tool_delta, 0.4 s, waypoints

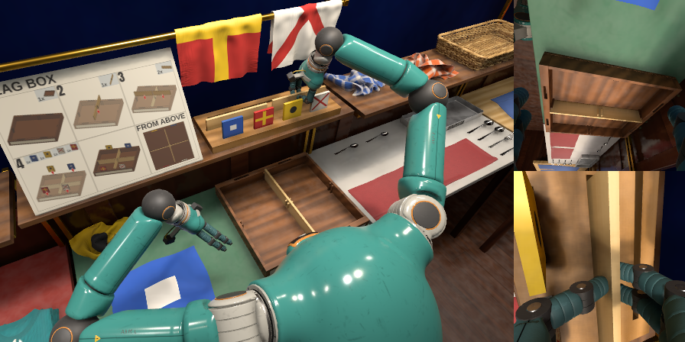R 145 580 899, -20 93 32, -42 -37 83, 1, tips 0 1 139, 12 19 146, -12 19 146. L -122 771 533, 36 86 36, -65 -5 76, 126, tips 0 75 145, 12 -74 147, -12 -74 147. Base. Camera 1795, 1 71 70, 100 -2 0

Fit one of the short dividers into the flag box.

R501514435500500500499t500511493i500483493m500484493 L500500500i500500500m500500500 B500500500
